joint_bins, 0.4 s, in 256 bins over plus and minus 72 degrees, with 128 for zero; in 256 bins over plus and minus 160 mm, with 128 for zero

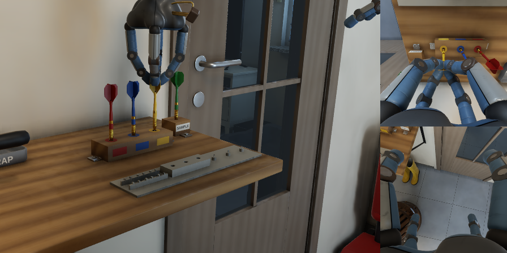R joints 39 -8 -13 117 30 -85 78, 591 -310 250, 56 31 -77, -5 -91 -40, 195, tips 0 -110 179, 109 0 179, 0 109 179, -109 0 179. L joints 18 36 -43 63 23 -91 -5, 761 177 156, 0 0 -100, -91 42 0, 2, tips 0 11 177, 11 0 177, 0 -10 178, -11 0 178. Torso joints 741. Base. Camera -262 566 363, 87 -41 -28, -41 -91 4

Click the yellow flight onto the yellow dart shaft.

128 128 128 128 128 128 128 255 128 128 128 128 128 128 128 128 128 128 128 128 128 128 128 127 128 129 128 8 128 144 137 150 128 142 128 106 143 105 128 143 128 128 128 128
